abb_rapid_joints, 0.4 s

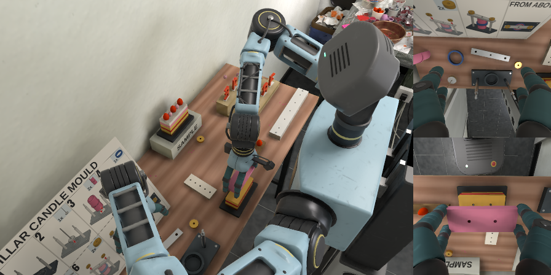R joints 107 15 -102 126 99 -74 22, 269 8 124, 0 0 -100, 6 100 0, 101, tips 19 -58 131, 19 59 131, -19 59 132, -19 -59 132. L joints -21 121 25 119 -64 77 -55, 401 300 204, 0 0 -100, -6 -100 0, 112, tips 19 66 131, 19 -66 131, -19 -66 131, -19 66 131. Torso joints 682. Base. Camera 86 518 974, 31 -55 -78, -89 -46 -3
T_ROB_R: MoveAbsJ [106.7,15.3,-102.3,126.5,98.5,-74.3,21.9], vmax, fine, tool0;
T_ROB_R: g_MoveTo 101.3;
T_ROB_R: Set_thumb [18.6,-58.4,131.4];
T_ROB_R: Set_index [18.6,59.1,131.5];
T_ROB_R: Set_middle [-18.6,59.0,131.6];
T_ROB_R: Set_ring [-18.6,-58.6,131.7];
T_ROB_L: MoveAbsJ [-21.0,121.4,24.6,119.1,-64.1,76.7,-55.2], vmax, fine, tool0;
T_ROB_L: g_MoveTo 111.7;
T_ROB_L: Set_thumb [18.6,65.8,131.0];
T_ROB_L: Set_index [18.6,-65.6,131.0];
T_ROB_L: Set_middle [-18.6,-65.8,131.0];
T_ROB_L: Set_ring [-18.6,66.0,131.0];
Set_torso [682.2];
Set_base [0.0,0.0,0.0];

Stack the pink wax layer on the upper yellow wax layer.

T_ROB_R: MoveAbsJ [104.8,14.5,-105.0,126.3,95.2,-72.6,22.2], vmax, fine, tool0;
T_ROB_R: g_MoveTo 86.3;
T_ROB_R: Set_thumb [18.6,-47.0,133.5];
T_ROB_R: Set_index [18.6,40.5,134.4];
T_ROB_R: Set_middle [-18.6,41.1,134.7];
T_ROB_R: Set_ring [-18.6,-40.8,134.2];
T_ROB_L: Set_index [18.6,-66.3,131.0];
T_ROB_L: Set_middle [-18.6,-66.6,130.9];
T_ROB_L: Set_ring [-18.6,66.1,130.9];
Set_base [0.0,-0.2,0.0];
